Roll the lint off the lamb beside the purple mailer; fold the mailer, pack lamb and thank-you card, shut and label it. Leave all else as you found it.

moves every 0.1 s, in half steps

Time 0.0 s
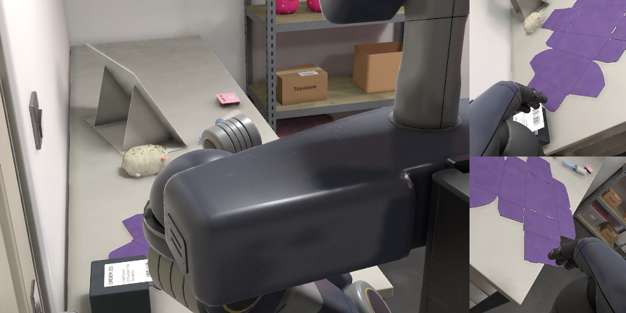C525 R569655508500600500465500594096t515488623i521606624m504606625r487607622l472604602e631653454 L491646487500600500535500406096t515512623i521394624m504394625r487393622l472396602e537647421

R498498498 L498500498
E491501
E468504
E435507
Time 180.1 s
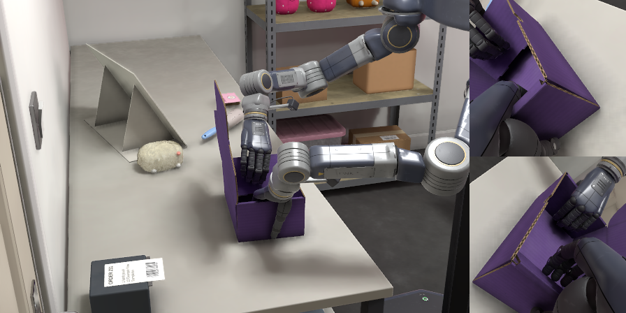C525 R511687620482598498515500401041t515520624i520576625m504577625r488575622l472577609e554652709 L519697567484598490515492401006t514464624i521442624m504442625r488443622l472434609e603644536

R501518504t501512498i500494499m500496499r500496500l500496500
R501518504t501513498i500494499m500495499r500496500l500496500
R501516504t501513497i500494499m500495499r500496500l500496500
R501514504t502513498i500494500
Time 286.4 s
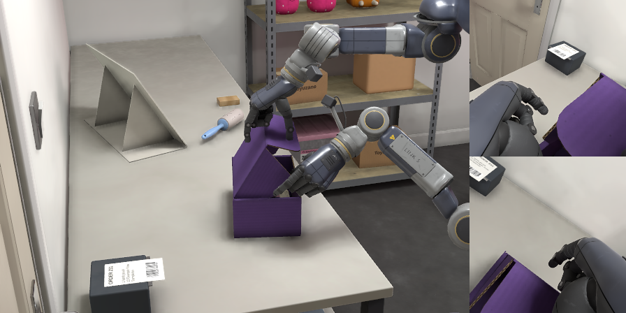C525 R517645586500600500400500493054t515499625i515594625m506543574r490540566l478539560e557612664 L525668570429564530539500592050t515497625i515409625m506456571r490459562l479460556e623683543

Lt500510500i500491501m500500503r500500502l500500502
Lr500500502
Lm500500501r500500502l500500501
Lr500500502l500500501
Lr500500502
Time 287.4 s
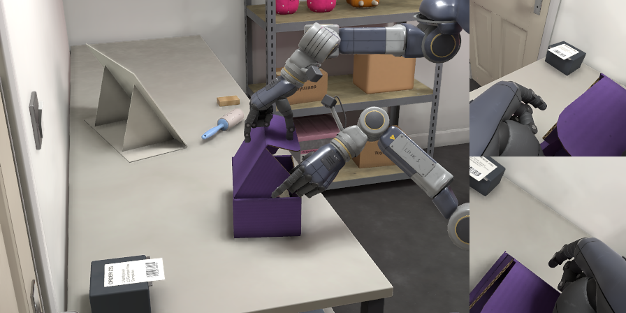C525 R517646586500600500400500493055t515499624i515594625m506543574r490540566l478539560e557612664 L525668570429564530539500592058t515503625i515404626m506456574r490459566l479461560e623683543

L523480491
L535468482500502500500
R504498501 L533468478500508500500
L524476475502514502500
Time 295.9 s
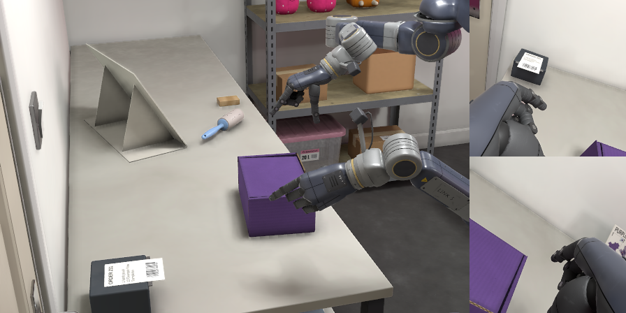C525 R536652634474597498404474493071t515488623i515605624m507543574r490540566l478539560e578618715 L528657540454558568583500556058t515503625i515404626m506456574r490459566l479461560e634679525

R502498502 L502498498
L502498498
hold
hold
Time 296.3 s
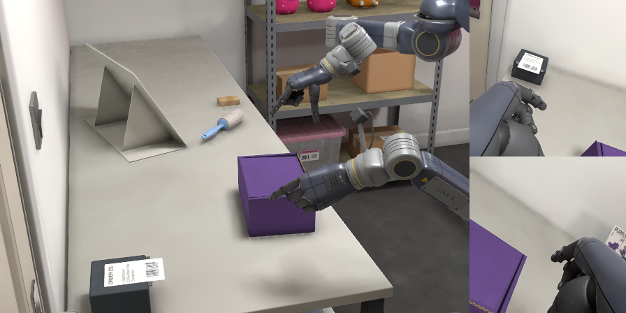C525 R536651634474597498404474493071t515488623i515605624m507543574r490540566l478539560e578618715 L528657540454558568583500556058t515503625i515404626m506456574r490459566l479461560e634679525

B504501502
B514503506
B527506512
B538509518
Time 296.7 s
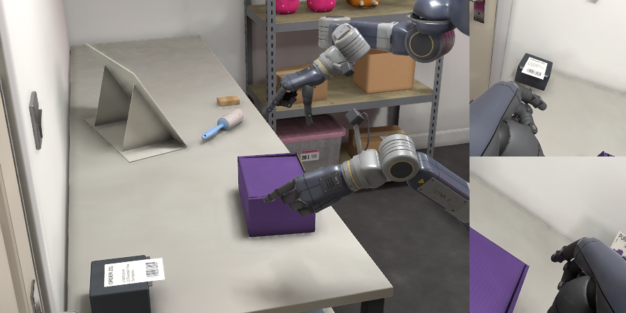C525 R529651628474596497404474490071t515488623i515605624m507543574r490540566l478539560e571618712 L523656534452557566581501558058t515503625i515404626m506456574r490459566l479461560e630678522

R493504495 B544510521
B544510520
B539509518
B528507513
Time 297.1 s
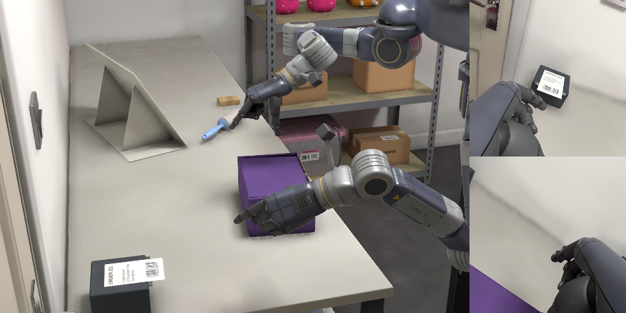C525 R509652613475597496404475485071t515488623i515605624m507543574r490540566l478539560e547618699 L508657518449558564578500563058t515503625i515404626m506456574r490459566l479461560e617678514

B514503507
hold
hold
hold
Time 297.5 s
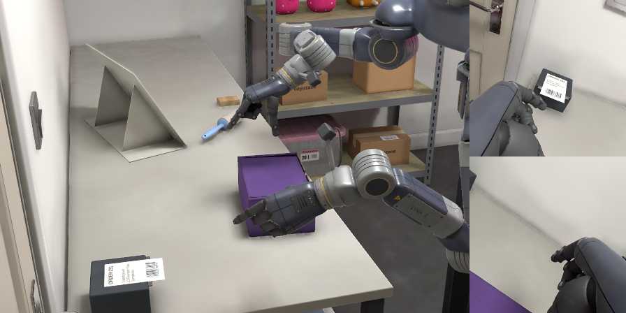C525 R509651612474597495405474484071t515488623i515605624m507543574r490540566l478539560e542618697 L509656517448557563577500563058t515503625i515404626m506456574r490459566l479461560e615679512

hold
hold
hold
hold
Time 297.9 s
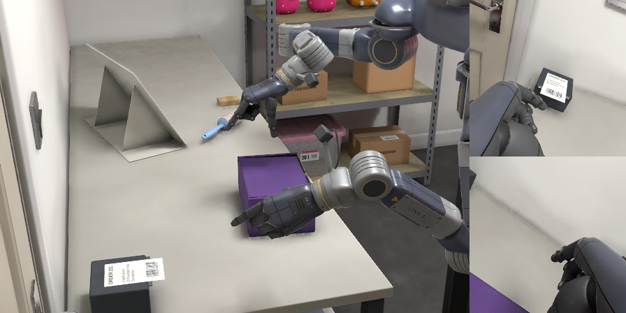C525 R508652611475597496405474484071t515488623i515605624m507543574r490540566l478539560e542618697 L508657517448558563577500564058t515503625i515404626m506456574r490459566l479461560e615678512

hold
hold
L500500500498500502500t500501500
L489504502485500505500t500493500i500508500
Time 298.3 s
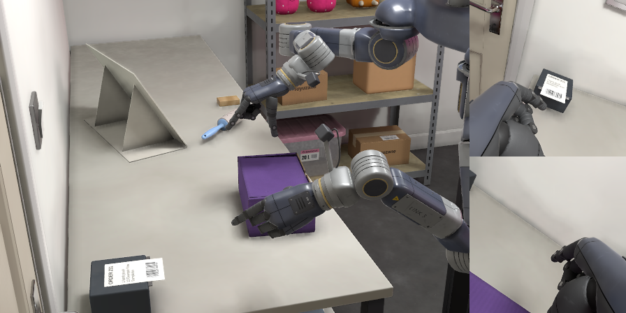C525 R508651611475597495405474484071t515488623i515605624m507543574r490540566l478539560e542618697 L508657517447559562577502564059t515503625i515404626m506456574r490459566l479461560e615679512

L481506502473500510500t500490500i500511500
L479508503466500513500i500510500
L478510505464500512500t500492499i500510499
L479508503466498515500t500492500i500511500
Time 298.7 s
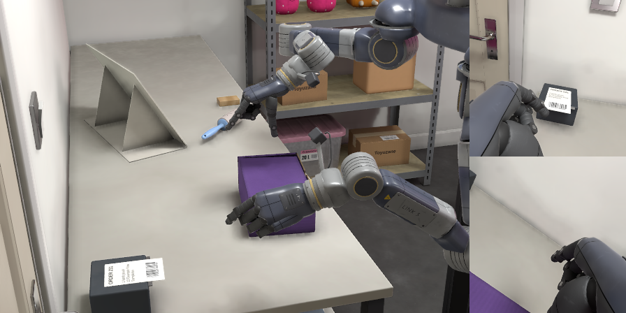C525 R508652611475597495405474484071t515488623i515605624m507543574r490540566l478539560e542618697 L502659517442567546576525560040t515492625i515418625m506456574r490459566l479461560e615680514

L479508501466498515500t500491500i500511500
L479510503466500513500t500490500i500505500
L479510503466500513500t500491500i500505500
L479512501466498513500t500498499i500506499
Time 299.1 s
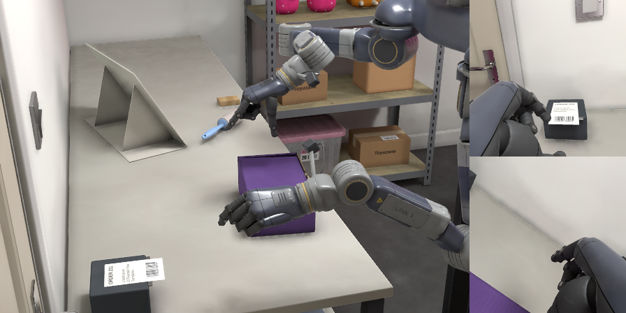C525 R508652611475597495405474484071t515488623i515605624m507543574r490540566l478539560e542618697 L497662517435571527572547551025t515481625i515426625m506456574r490459566l479461560e615681518

L479512503466500513500t501485496i502522495m500500498r500500498l500499498
L479510503466500513500t500497499i500503499m500500501r500501500l500499500
L479510503466498515500t501482496i502514496m500500499r500500499l500500499
L479512503464500514500t499505502i499489503m500500502r500500501l500501501
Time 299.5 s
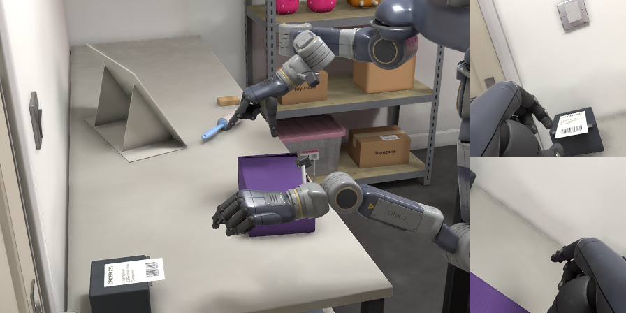C525 R508652611475597495405474484071t515488623i515605624m507543574r490540566l478539560e542618697 L491664517427568508566566536007t516470622i517439623m506456573r490460565l479461559e615683521

L477512501466500513500
L478512499466498513500l500500501
L477516501468498513500
L471524500473500512500
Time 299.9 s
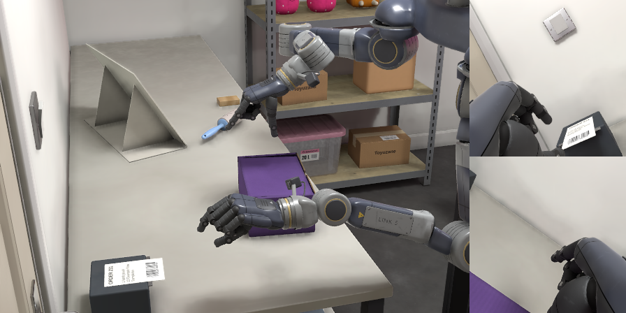C525 R508652612475597495405474484071t515488623i515605624m507543574r490540566l478539560e542618697 L485668516421561491559579518020t515478625i515429626m506456575r490459566l479461560e615684525

L462534495477500509500
L450550493487500505500
L448558492493500503500
L468538495
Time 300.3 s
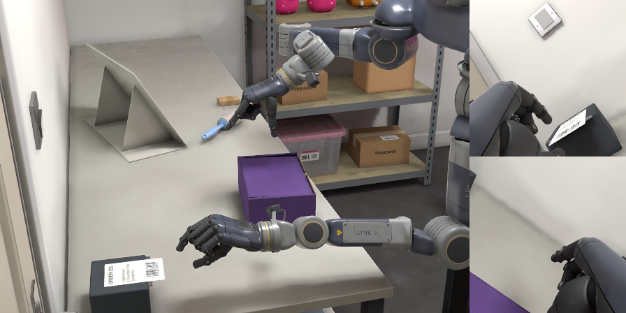C525 R508652611475597495405474484071t515488623i515605624m507543574r490540566l478539560e542618697 L474679515419558486557582510021t515478625i515429626m506456575r490459566l478461560e608684529

L492512498
L502498498
hold
hold
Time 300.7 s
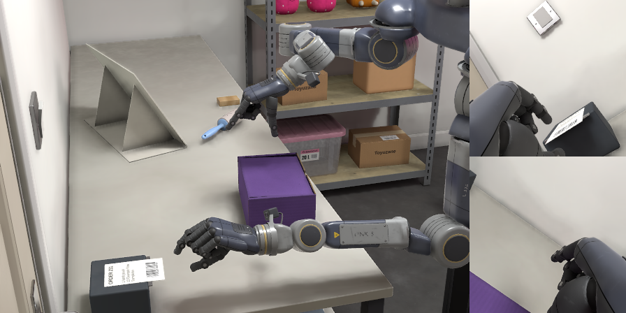C525 R508651612475597495405474484071t515488623i515605624m507543574r490540566l478539560e542618697 L474679514419557486556582510021t515478625i515429626m506456575r490459566l478461560e606684531

hold
hold
hold
L502498498
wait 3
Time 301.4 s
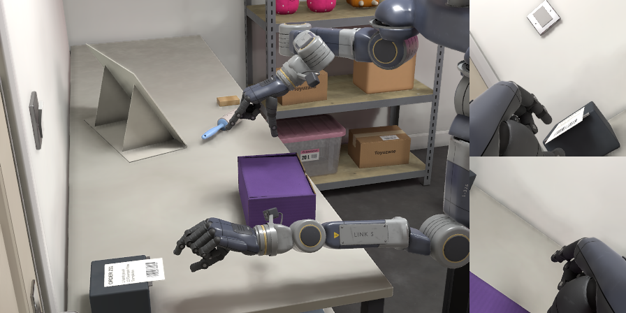C525 R508652612475597495405474484071t515488623i515605624m507543574r490540566l478539560e542618697 L474679514419557486556582510021t515478625i515429626m506456575r490459566l478461560e606684531

L481510496500496500500
L458520495500494500500
L455520498500496500500
L462510495
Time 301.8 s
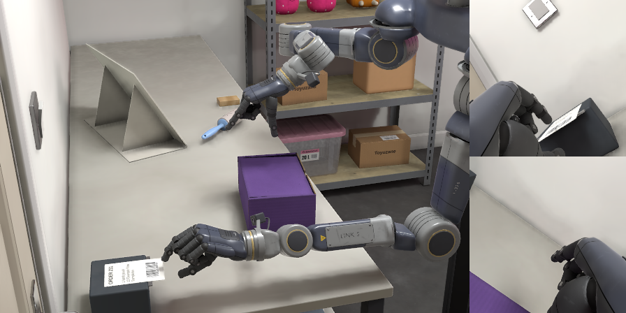C525 R508652612475597495405474484071t515488623i515605624m507543574r490540566l478539560e542618697 L466683513420557483556582512021t515478625i515429626m506456575r490459566l478461560e598683537

L466502494500498500500
L469498493
L481498496
hold
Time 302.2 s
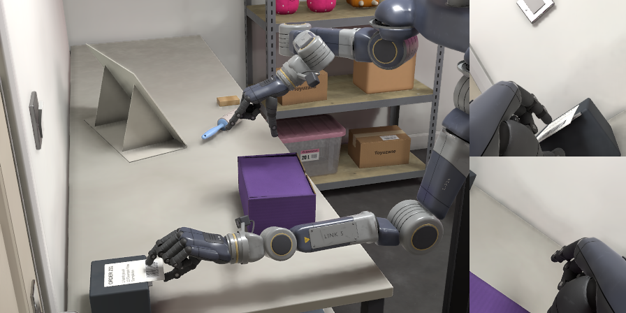C525 R508652612475597495405474484071t515488623i515605624m507543574r490540566l478539560e542618697 L460683512420558483556582512021t515478625i515429626m506456575r490459566l478461560e591680539

hold
hold
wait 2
Lt501493500i500506500
hold
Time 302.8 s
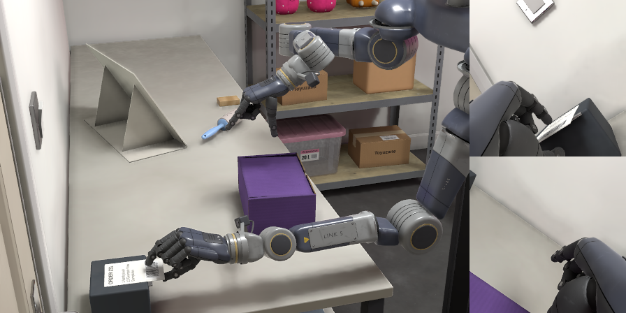C525 R508652612475597495405474484071t515488623i515605624m507543574r490540566l478539560e542618697 L460683512420558483556582512017t515475625i515431626m506456575r490459566l478461560e591680539

Lt500493500i499506500
Lt500495500i500507500
Lt499496500i500506500
Lt500496500i501507500
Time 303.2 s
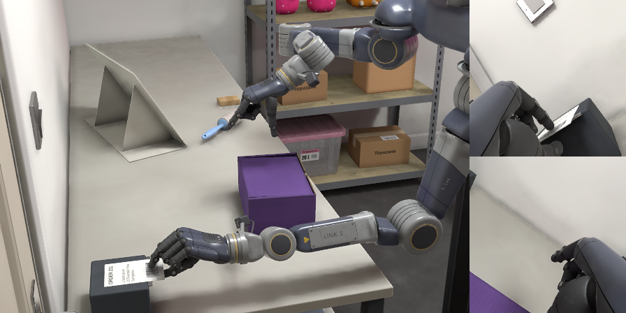C525 R508652612475597495405474484071t515488623i515605624m507543574r490540566l478539560e542618697 L460683512420558483556582512006t515469625i515439626m506456575r490459566l478461560e591680539

Lt500495500i501507500
Lt500495500i501507500
Lt500495500i500502499
Lt500495500
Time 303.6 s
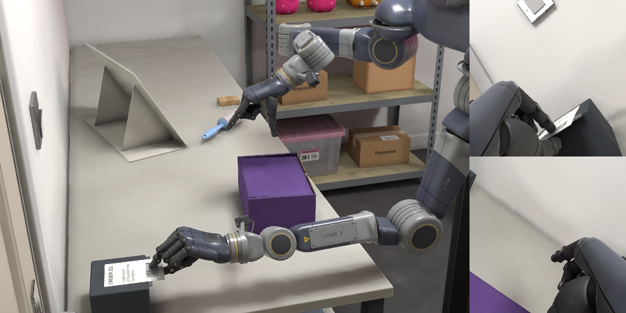C525 R508652612475597495405474484071t515488623i515605624m507543574r490540566l478539560e542618697 L460683512420557483556582512000t515464625i516442627m506456575r490459566l478461560e591680539

Lt500495500
Lt500495500
Lt500496498i501506498m500500499
Lt501492497i502511497m500500497r500500498l500500498
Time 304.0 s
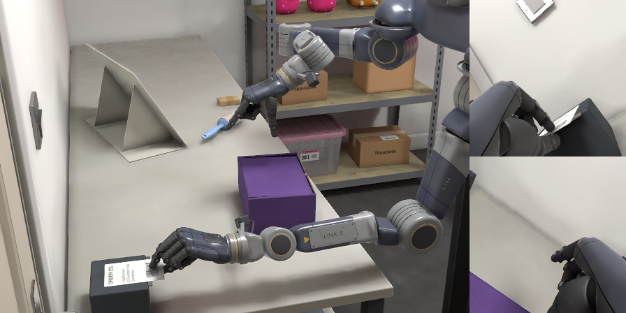C525 R508652612475597495405474484071t515488623i515605624m507543574r490540566l478539560e542618697 L460683512420557483556582512000t515459624i516441626m506456574r490459566l478461560e591680539

Lt501492496i502513496r500500497l501500497
Lt500492497i502514496m500500497
Lt500492497i502514495m500500497r500500497l501499497
Lt501492497i503515494m500500497r500500497
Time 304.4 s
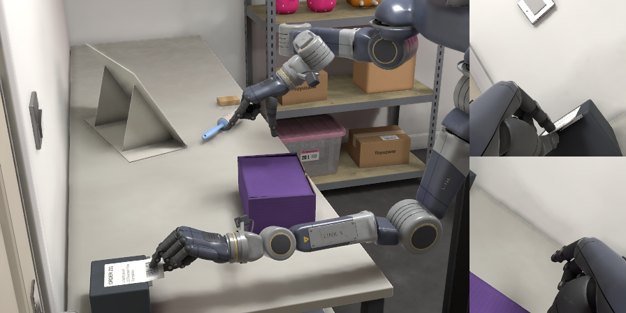C525 R508652612475597495405474484071t515488623i515605624m507543574r490540566l478539560e542618697 L459682512420557483556582512000t515457623i516443626m506456570r490459562l479460556e591680539

Lt501491497i503516494m500500497l500500498
Lt501490496m500500497r500500497l500500498
Li502515494m500500497l500500498
hold
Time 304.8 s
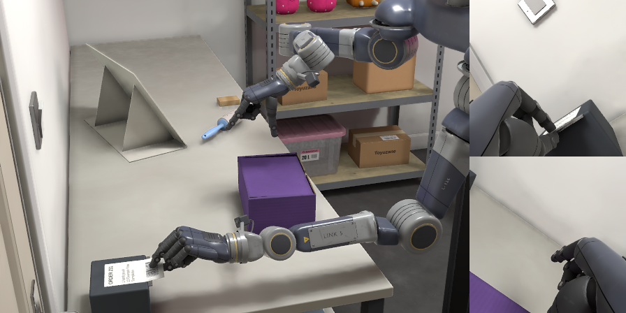C525 R508652612475597495405474484071t515488623i515605624m507543574r490540566l478539560e542618697 L459682512420557483556582512000t516457623i516443626m506456567r491460559l479460554e591680539

Lm500500497r500499498l500499498
L500500498
L495486497
L489470495t501491497i503515494m500499498r499499498l500499499
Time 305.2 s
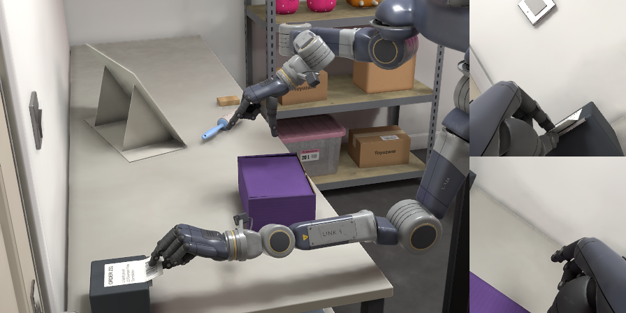C525 R508651612475597495405474484071t515488623i515605624m507543574r490540566l478539560e542618697 L459680512420557483556582512000t516456623i516445625m506456564r491459557l479459552e590679538

L485460494
L485450494
L486442497
L493434496e487482458
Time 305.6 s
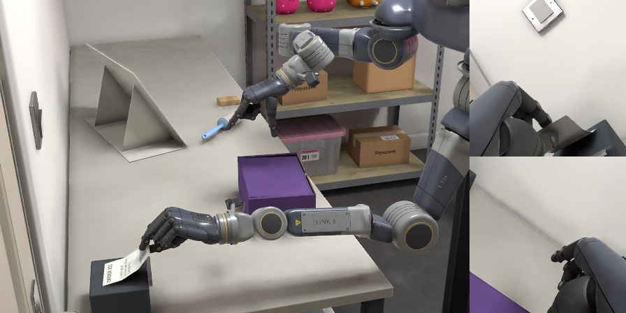C525 R508652612475597495405474484071t515488623i515605624m507543574r490540566l478539560e542618697 L455669511420558483556582512000t516456623i517445625m506454563r490458556l478458551e587676532

L508426500e498484448
L528424504e509490451
L549426509e523498460
L567436513e536508469
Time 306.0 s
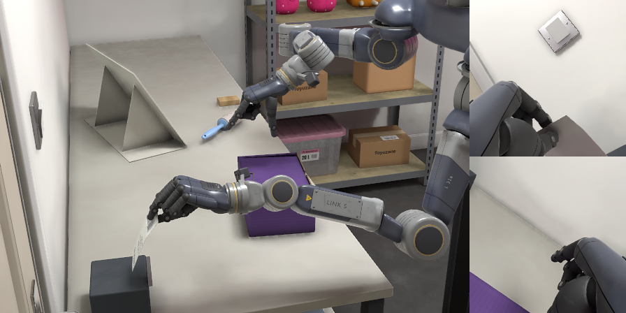C525 R508652611475597495405474484071t515488623i515605624m507543574r490540566l478539560e542618697 L460655512420557482556582512000t516456623i517445625m506454563r490458556l478458551e589675522

L580448516e545514482
L588462512500500498500
L593478507501500494500
L598492502502500492500
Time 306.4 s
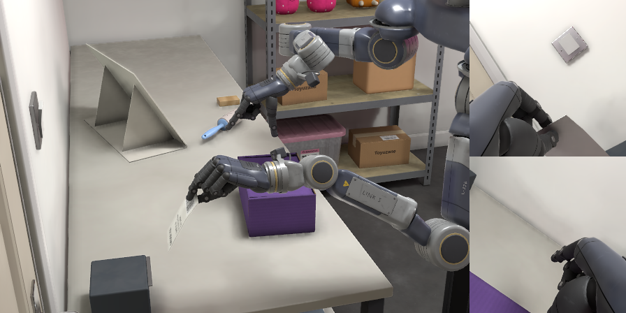C525 R508652612475597495405474484071t515488623i515605624m507543574r490540566l478539560e542618697 L482646515422560483558580513000t516456623i517445625m506454563r490458556l478458551e601679520

L600502500502500492500
L603506499502500490500
L603506499502498490500
L603506499502498490500
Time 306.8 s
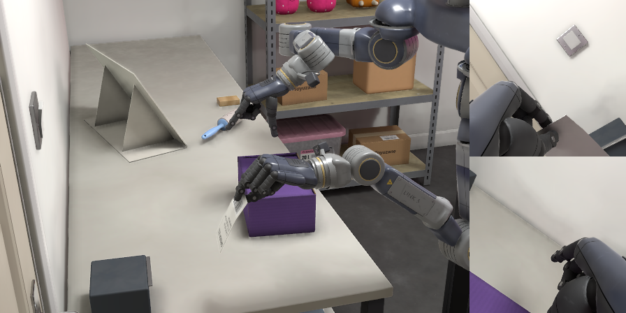C525 R508652611475597495405474484071t515488623i515605624m507543574r490540566l478539560e542618697 L504648515426565483563576514000t516456623i517445625m506454563r490458556l478458551e616685528

L601506497502500490500
L601506497502500490500
L603508497502498490500t501493497i501514494r500499500
L587506497500498492500
